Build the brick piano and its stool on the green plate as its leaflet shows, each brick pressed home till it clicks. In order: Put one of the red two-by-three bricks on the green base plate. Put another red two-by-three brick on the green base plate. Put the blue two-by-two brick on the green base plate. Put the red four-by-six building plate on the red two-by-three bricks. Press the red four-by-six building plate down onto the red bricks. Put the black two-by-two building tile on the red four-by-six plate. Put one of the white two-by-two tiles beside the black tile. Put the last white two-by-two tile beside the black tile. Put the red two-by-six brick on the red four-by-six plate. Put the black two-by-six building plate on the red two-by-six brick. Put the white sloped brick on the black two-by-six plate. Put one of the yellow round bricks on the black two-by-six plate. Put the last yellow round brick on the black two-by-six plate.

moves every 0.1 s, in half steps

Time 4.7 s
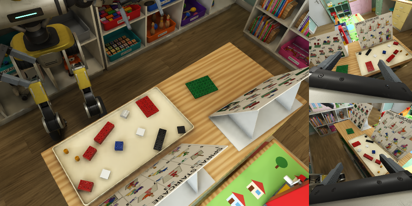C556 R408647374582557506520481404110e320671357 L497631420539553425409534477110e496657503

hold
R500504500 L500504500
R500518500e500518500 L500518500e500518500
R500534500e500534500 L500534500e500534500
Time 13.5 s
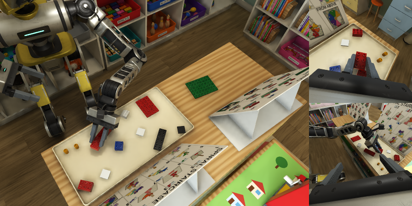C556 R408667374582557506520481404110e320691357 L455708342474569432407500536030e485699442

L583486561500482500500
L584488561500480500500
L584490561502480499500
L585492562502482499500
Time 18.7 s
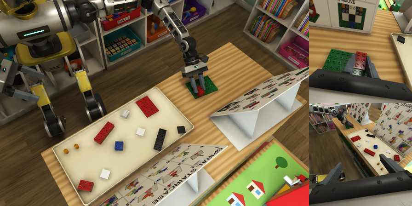C556 R408666374582557506520481404110e320691357 L561720413532568434410500456030e499660502

L500518500
L498512501
L498504501500500500500
hold
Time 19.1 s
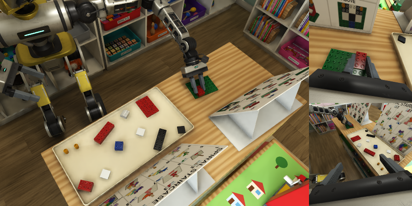C556 R408667374582557506520481404110e320691357 L561720413532568435410500456030e499660502

hold
hold
L500504500500500500511
hold
hold
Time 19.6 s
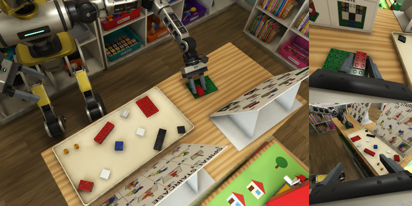C556 R408667374582557506520481404110e320691357 L561720414532569435410500456041e499660502

hold
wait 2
L500490500
L500480500
L500472500
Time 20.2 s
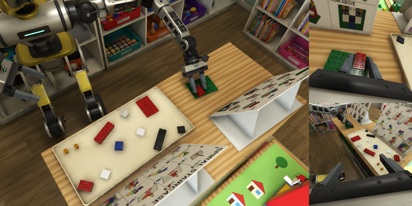C556 R408666374582557506520481404110e320691357 L561717414532568435410500456041e499659502

L497470497500502500521
L482468484500504500500
L465468466500506500500
L446472448500510500500
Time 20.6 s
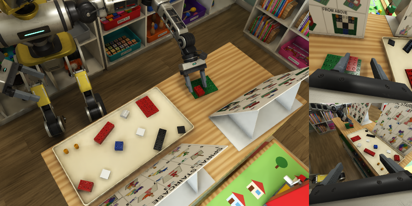C556 R408667374582557506520481404110e320691357 L555710408530568434409500459062e499656503

L431480435501512502500
L423484427500512500500
L421486426498512501500
L421488426498514501500
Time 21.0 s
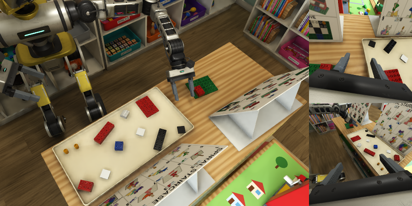C556 R408667374582557506520481404110e320691357 L538707392523568431405499468062e500667499

L421492426500514500500
L420492424500512500500
L420494424500512500500
L421494426498512501500
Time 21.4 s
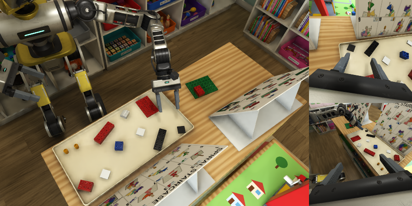C556 R408667374582557506520481404110e320691357 L520705376516568429403500477062e500681486

L421496426498512501500
L421496426500512500500
L421496426500514500500
L421498426500514500500
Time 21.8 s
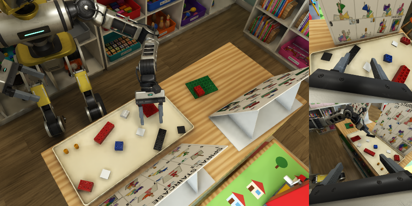C556 R408667374582557506520481404110e320691357 L503704359509568428401500487062e499689470

L421498426500512500500
L421498426497512499500
L421500426497512499500
L419500427500512500500
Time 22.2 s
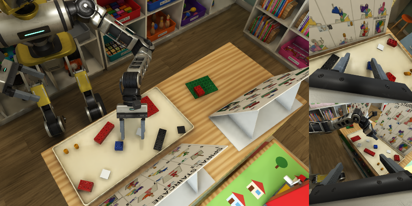C556 R408667374582557506520481404110e320691357 L485704342503568427400500496062e493693452

L419500427500512500500
L421502428498512501500
L421504428498512501500
L421504426500514500500
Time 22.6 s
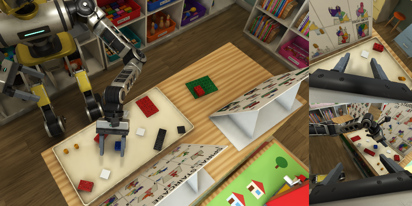C556 R408667374582557506520481404110e320691357 L467705326495568427400500506062e485693435

L421506428500514500500
L423508432498512501500
L429510435498512501500
L443516447498510501500
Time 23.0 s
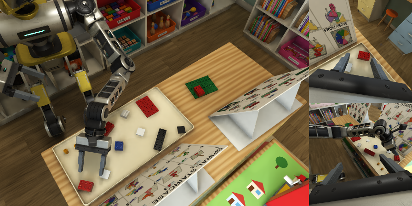C556 R408667374582557506520481404110e320691357 L453706312489568427401500515062e473690420

L459522462500508500500
L478526479
L493526494
L500520500
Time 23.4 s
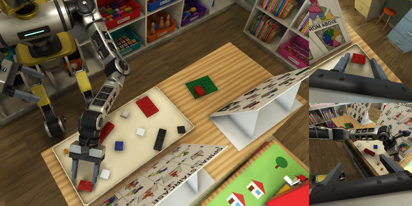C556 R408667374582557506520481404110e320691357 L447712307486568428402500518062e467690416

L501510502
L500504500
hold
hold
hold
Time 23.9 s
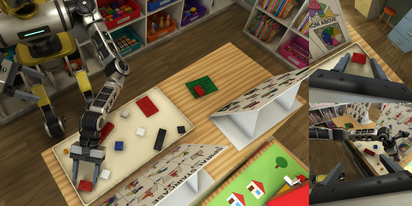C556 R408667374582557506520481404110e320691357 L447713307486568428402500518062e467690416

L501514493497500499500
L501530487
L500534489
L500526496
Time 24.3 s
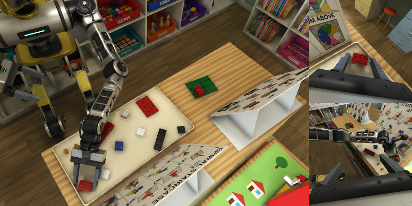C556 R408667374582557506520481404110e320691357 L447718305487567427402500518062e465692416

L500514500
hold
hold
L501502502500500500490
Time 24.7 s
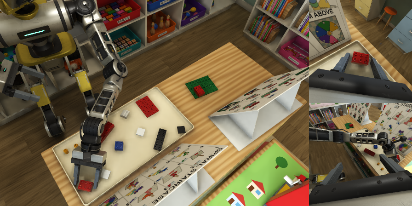C556 R408667374582557506520481404110e320691357 L447720305487567427402500518062e465692416

hold
L500500500
L500498500500500500460
L500498500500500500460
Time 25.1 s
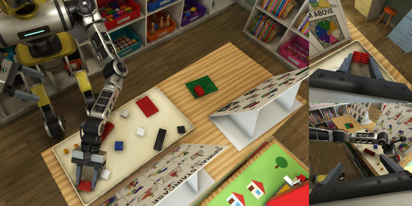C556 R408667374582557506520481404110e320691357 L447720305487567427402500518046e465692416

L502500499500500500490
L500500500500500500490
L499500498500500500490
L500500500
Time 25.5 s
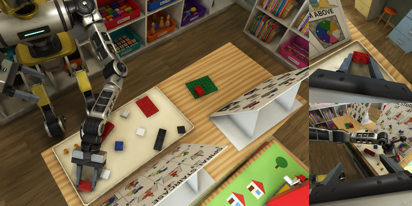C556 R408667374582557506520481404110e320691357 L447720305487567427402500518046e465692416

hold
hold
hold
L500490500
L500480500
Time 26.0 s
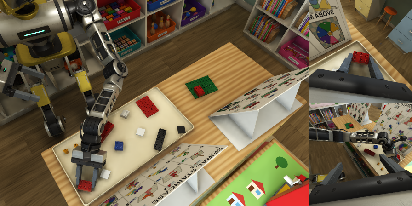C556 R408667374582557506520481404110e320691357 L447718305487567427402500518046e465692416

L500470500
L503466501500498500500
L519466513500488500500
L537470529500478500500
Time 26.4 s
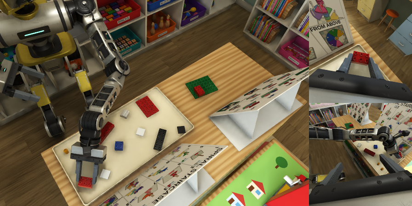C556 R408667374582557506520481404110e320691357 L450711307491567426401500512046e468690416

L556478545500470500500
L569484556500466500500
L576488562500464500500
L579490563500462500500
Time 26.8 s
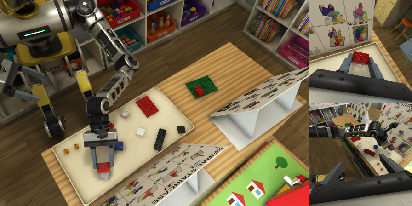C556 R408667374582557506520481404110e320691357 L465707320511567426401500486046e477693425

L580492565503462501500
L580494565503462501500
L578496566500462500500
L579496568500462500500
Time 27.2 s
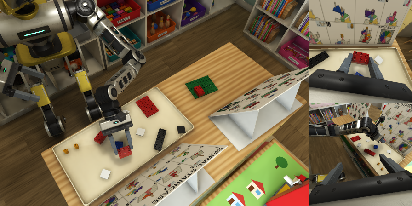C556 R408667374582557506520481404110e320691357 L482706335531567432409500458046e484695435

L579496568502462499500
L577498568502464499500e532488542
L577498568500464500500e532484542
L579496568500462500500e530480541
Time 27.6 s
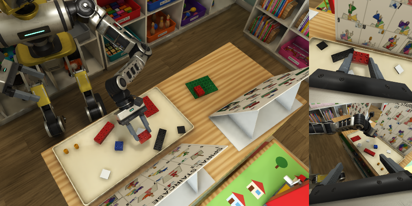C556 R408667374582557506520481404110e320691357 L499705350549567444425500434046e491693445

L577498568500462500500e529476540
L576498571500462500500e524482539
L576500571502464499500e522480538
L575500569502464499500e523474540
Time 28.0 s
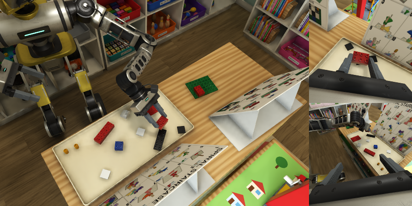C556 R408666374582557506520481404110e320691357 L516705366563567460446500416046e496689454

L576500571500462500500e518478536
L574502572501462502500e516478535
L573502570501462502500e517470532
L573502570500462500500e513476529
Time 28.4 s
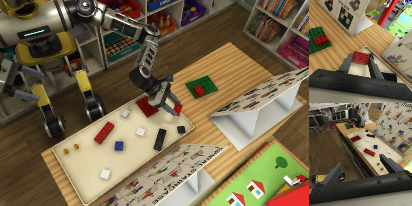C556 R408667374582557506520481404110e320691357 L533705382571567480473500404046e500683462

L574502572502464499500
L572502573502464499500e509480525
L572504571500462500500e508478523
L572504571500462500500
